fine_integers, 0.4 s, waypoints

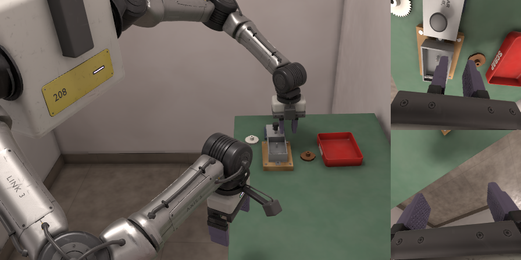R 448 -24 171, 0 0 -100, 0 -100 0, 94. L 411 469 93, 1 0 -100, 91 41 1, 27. Camera 724 -558 808, -45 70 -55, 87 48 -9
44793,-2369,17125,-31414,6,4,9400,41074,46925,9286,17014,26369,79,2676

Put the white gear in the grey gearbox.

44795,-2364,17115,-31422,-11,-3,9400,31899,47672,8929,17284,26161,-25,2676
